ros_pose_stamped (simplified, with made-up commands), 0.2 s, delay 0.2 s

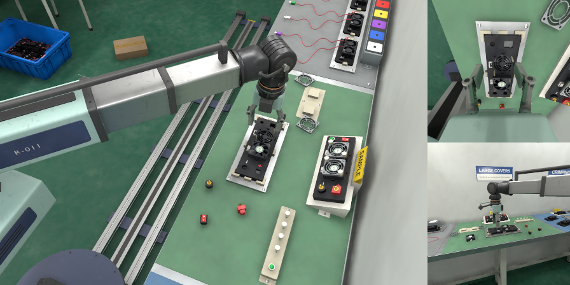R 557 -504 66, 1 0 -100, 6 -100 0, 62. Base. Camera -75 -612 796, 56 23 -79, 37 -93 0
pose: {position: {x: 0.5572, y: -0.5042, z: 0.0661}, orientation: {x: -0.999, y: -0.032, z: -0.003, w: 0.002}}
gripper: {position: 0.0620}
base: {forward: 0.0000, left: 0.0000, turn_left: 0.000}

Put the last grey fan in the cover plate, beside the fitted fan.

pose: {position: {x: 0.6826, y: -0.4843, z: 0.0626}, orientation: {x: -0.996, y: -0.085, z: -0.001, w: 0.002}}
base: {forward: 0.0002, left: 0.0000, turn_left: 0.000}
